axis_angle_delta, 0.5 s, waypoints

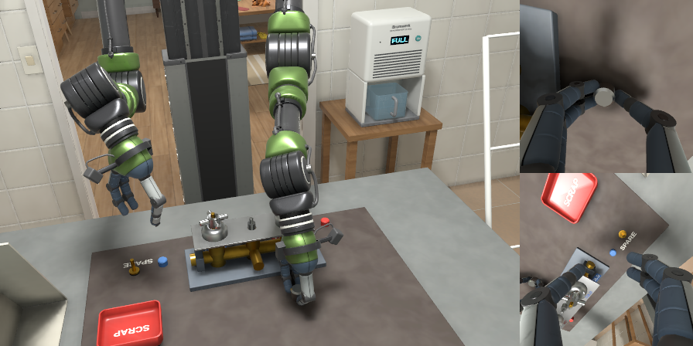R 576 -208 179, 0 0 -100, -76 -65 0, 55, tips 0 -37 145, 12 35 146, -12 35 147. L 704 57 29, -7 0 -100, 99 9 -7, 18, tips 0 18 144, 12 -18 146, -12 -18 146. Base. Camera 1346 -131 693, -84 17 -51, 22 98 -4

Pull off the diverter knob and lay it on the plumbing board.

right position: 0.0 0.0 0.0; gripper: 5.6; thumb: 0.0 0.0 0.0; index: 0.0 0.0 0.0; middle: 0.0 0.1 0.0
left position: -0.1 0.0 -0.2; rotation: 0.02 0.98 0.20 0.3; gripper: 3.6; thumb: 0.0 1.1 0.1; index: 0.0 -0.9 0.0; middle: 0.0 -1.0 0.0
base: 0.0 0.0 0.0
